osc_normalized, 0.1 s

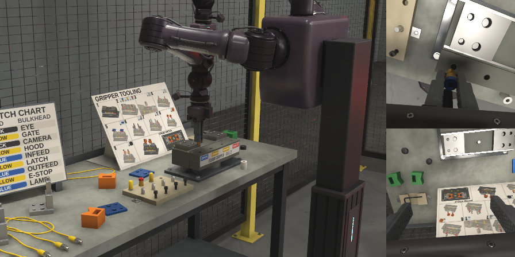R 530 -124 400, 0 0 -100, 0 100 0, 110. L 382 87 138, 0 0 -100, 24 -97 0, 15. Base. Camera -737 1559 657, 59 -76 -25, -79 -62 1

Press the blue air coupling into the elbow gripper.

[0.000, 0.000, 0.000, 0.000, 0.000, 0.000, -1.00, -0.003, -0.015, -0.031, 0.000, 0.000, 0.000, 1.00, 0.000, 0.000, 0.000]
